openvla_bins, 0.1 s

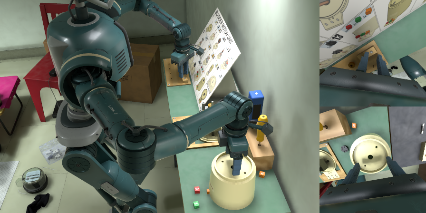R 215 159 1016, 7 77 63, 7 63 -78, 76. L 108 -152 1573, 7 77 64, -66 51 -55, 25. Base. Camera 1734, -7 -77 -63

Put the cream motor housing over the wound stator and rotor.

130 130 132 128 129 129 177 128 128 128 128 128 128 57 128 128 128
